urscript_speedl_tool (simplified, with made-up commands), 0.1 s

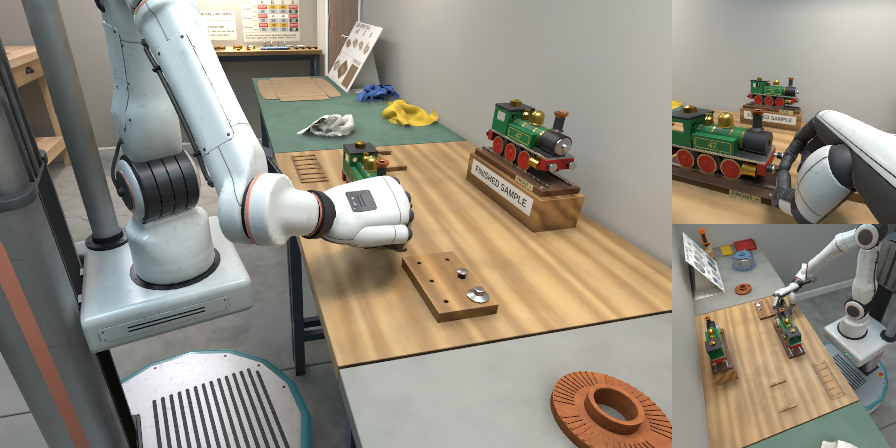R 79 368 653, 21 76 62, 92 -37 14, 0, tips 24 57 154, 27 74 157, 9 62 97, -15 58 86, -31 57 78. Base. Camera 1260, 0 48 88, 100 -1 0

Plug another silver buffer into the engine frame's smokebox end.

speedl(in_tool([-0.012, 0.009, 0.001, 0.00, 0.00, 0.00]), a=5)
rq_move(255)
set_thumb([0.000, 0.000, 0.000])
set_index([0.000, 0.009, -0.001])
set_middle([0.000, 0.000, 0.000])
set_ring([0.000, 0.000, 0.000])
set_little([0.000, 0.000, 0.000])
set_base([0.000, 0.000, 0.00])
